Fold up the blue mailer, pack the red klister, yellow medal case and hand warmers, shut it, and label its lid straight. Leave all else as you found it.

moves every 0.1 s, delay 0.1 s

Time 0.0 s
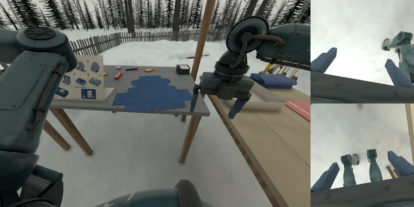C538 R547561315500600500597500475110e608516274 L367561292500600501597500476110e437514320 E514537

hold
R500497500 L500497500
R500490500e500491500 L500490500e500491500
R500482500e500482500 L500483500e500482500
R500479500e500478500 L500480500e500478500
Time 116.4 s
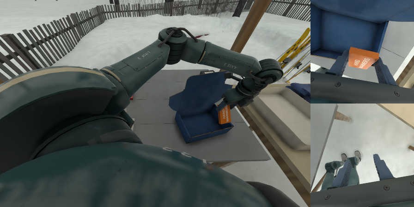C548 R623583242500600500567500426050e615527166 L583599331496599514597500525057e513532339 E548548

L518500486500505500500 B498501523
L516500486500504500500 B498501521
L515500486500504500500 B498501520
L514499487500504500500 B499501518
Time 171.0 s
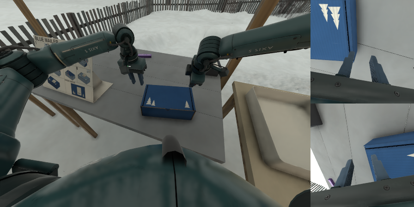C549 R548581360510585551485552416040e596505289 L477584359507600507404505527035e412539314 E507549

R547500543516501497500e522527496 L502500507498495503500
R546500543516501497500e518526497
R547500543515502497500
R548500544515502497500
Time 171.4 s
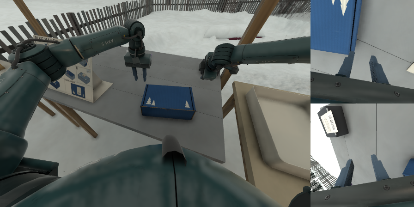C549 R569581379515571568486570430040e605516287 L479584364500600500401500515035e422537318 E507549

R547500543515501497500
R546499542515501497500 L500500500
R544499540515501497500
R527499525510501499500
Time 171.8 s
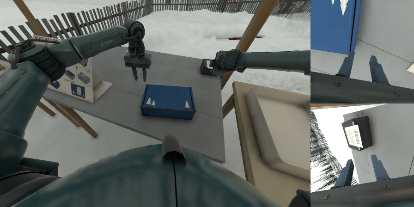C549 R589581397520555581488584447040e607525288 L479584364500600500401500515035e421537318 E507549

R509500509
R499498501501500500500
R498499500
hold
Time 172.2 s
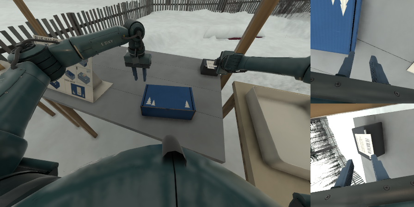C549 R597581403521547586489588454040e607530290 L479584364500600500401500515035e421537318 E507549

hold
hold
R498500500
hold
hold
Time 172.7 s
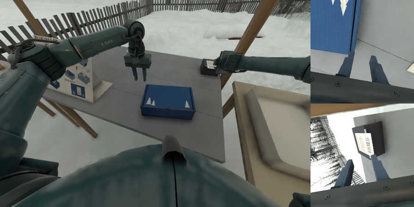C549 R596581403521547586489588454040e607529290 L479584364500600500401500515035e421537318 E507549

hold
R504513509
R508526517500501500500e484517514
R509530520e480519515
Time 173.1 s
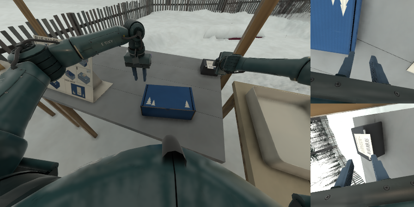C549 R597585406521547586489588454040e606531291 L479584364500600500401500515035e421537318 E507549

R508525520
R507519519
R505514518
R503506511
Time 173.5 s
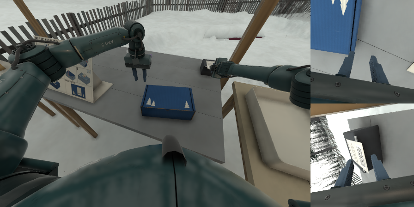C549 R600595414522547585489588454040e596540297 L479584364500600500401500515035e421537318 E507549

hold
hold
R500500500500500500460
hold
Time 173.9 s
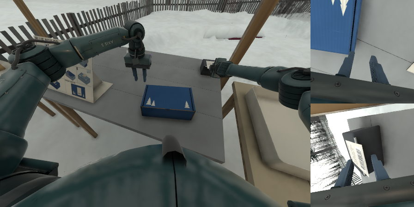C549 R601596416522547585489588454039e592543299 L479584364500600500401500515035e421537318 E507549

R500500500
hold
hold
hold
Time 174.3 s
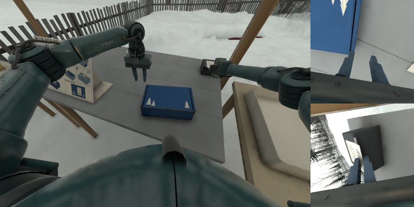C549 R601596416522547586489588454006e592543299 L479584364500600500401500515035e421537318 E507549

hold
hold
hold
hold
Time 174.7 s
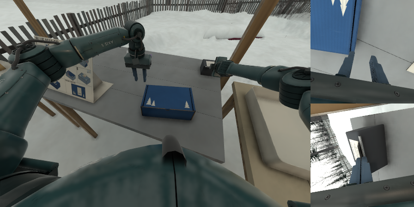C549 R601594417522545587489589456000e592543300 L479584364500600501401500515035e421538318 E507549

R500501499496500501500
R500493499494500501500e501491500
R500483499495500501500e504489499
R500475499497500501500e504485497
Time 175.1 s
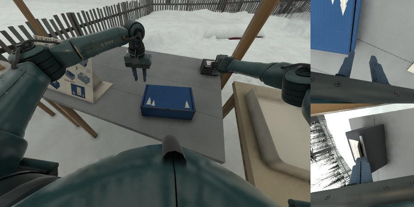C549 R601591416522549584488587452000e592540299 L479584364500600500401500515035e421537318 E507549

R500468498
R499466497
R499464496
R499466495501500500500
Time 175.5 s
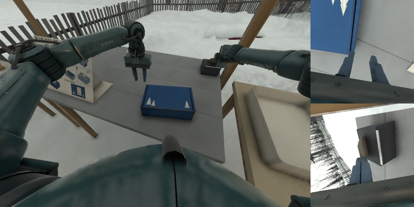C549 R601579416521551583487586451000e595533298 L479584364500600500401500515035e421537318 E507549

R499479497
R500493499
hold
hold
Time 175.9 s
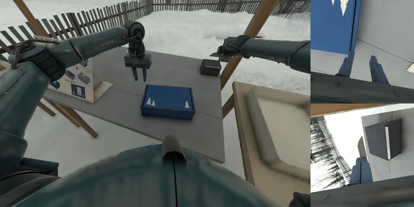C549 R600571414521550584487586451000e598528296 L479584364500600500401500515035e421537318 E507549

hold
hold
hold
hold
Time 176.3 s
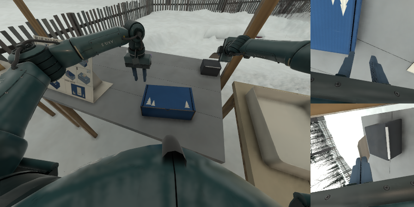C549 R600571414521550584487586451000e598528296 L479584364500600500401500515035e421537318 E507549

hold
R482501484
R463501467499499500500
R454499458499498500500
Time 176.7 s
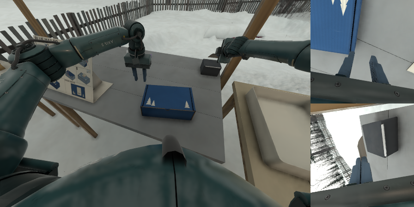C549 R595572410521550584488586451000e599526294 L479584364500600500401500515035e421537318 E507549

R451500457498498500500
R450501457e507487490
R450501456498499500500e502487494
R450501456498498501500e499489497
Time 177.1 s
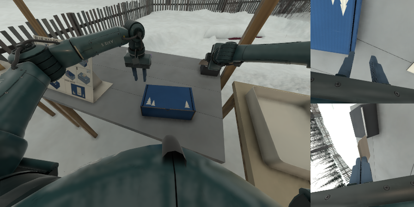C549 R575571392519552583489585449000e605520289 L479584364500600500401500515035e421537318 E507549

R449501456498498501500e494490501
R449501456498498500500
R450501457498498500500
R449501456
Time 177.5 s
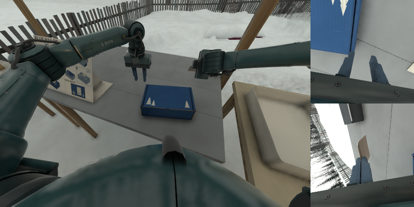C549 R554571373516554583490584447000e603515288 L479584364500600500401500515035e421537318 E507549

R449501456498499500500e476491513
R450501456498498500500e470490514
R450501456498498500500e466492515
R451501457e462496517
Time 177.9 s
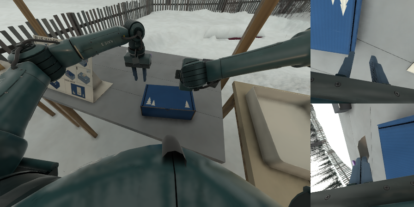C549 R532571354514556582491583445000e593512294 L479584364500600500401500515035e421537318 E507549

R452502458498499501500e458495515
R466501471e469497510
R487500489500499500500
hold
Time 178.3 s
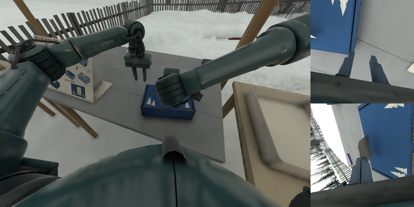C549 R515572340512557581491582443000e578510299 L479584364500600500401500515035e422537318 E507549

hold
R500500500
hold
R501500501
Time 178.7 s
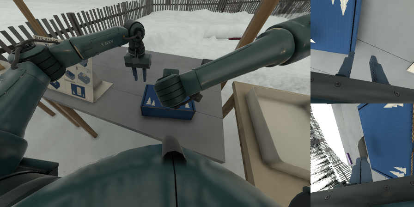C549 R516572340512557581492582444000e577510300 L479584364500600500401500515035e421537318 E507549

R502500502499498500500
R503503503
R502511502
R500518500500499500500
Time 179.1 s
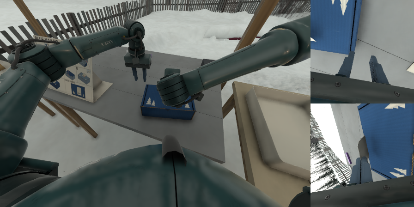C549 R516573341510558581493582443000e579511299 L479584364500600500401500515035e421537318 E507549

R499520498
R500520496 L507500498
R499520495 L525502491500499500500
R499520494 L540504486
